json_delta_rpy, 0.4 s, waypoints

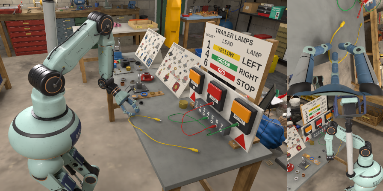R 366 173 853, 72 -41 -56, -19 -89 41, 22, tips 0 -20 146, 16 9 147, -16 9 146. Base. Camera 430 -835 1545, -2 87 -50, 100 2 1

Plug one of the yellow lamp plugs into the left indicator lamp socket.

{"arm": {"position": {"x": 3.9, "y": -2.5, "z": 13.2}, "rotation": {"roll": -0.1, "pitch": 0.0, "yaw": 0.0}, "thumb": {"thumb_x": 0.0, "thumb_y": -0.6, "thumb_z": 0.0}, "index": {"index_x": 0.7, "index_y": 0.5, "index_z": 0.1}, "middle": {"middle_x": -0.7, "middle_y": 0.5, "middle_z": 0.1}}, "base": {"forward": -0.4, "left": -0.1, "turn_left": 0.0}}
